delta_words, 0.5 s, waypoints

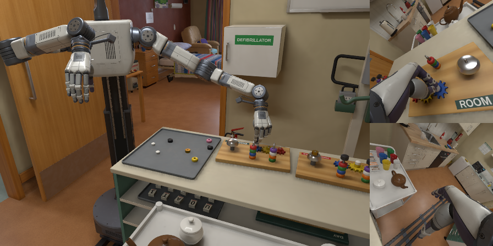R -332 253 874, 0 100 0, 12 0 -99, 96, tips 15 -12 123, 21 106 124, 4 106 125, -13 107 122, -28 104 102. L 328 568 1127, 0 100 1, 8 -1 100, 0, tips 15 -41 124, 24 -48 125, 6 -50 124, -10 -41 62, -21 -39 57. Base. Camera 640, -1 39 92, 100 2 0

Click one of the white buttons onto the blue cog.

R left 1 L left 1 up 4 near 1 tipaway 0 open 1t501489496i499504498m500502499r500501499l500500499 B500500500
